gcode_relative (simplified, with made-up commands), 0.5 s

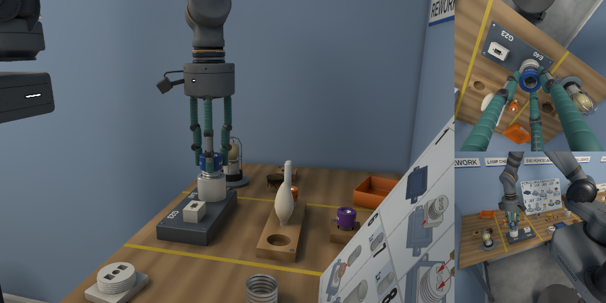R 456 239 111, -1 0 -100, -96 28 1, 46. Camera 687 -436 326, -27 93 -26, 96 27 -2

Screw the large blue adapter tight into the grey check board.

G91 G1 X0.5 Y0.6 Z-1.1 A-0.2 B-0.6 C-59.8 S42.0
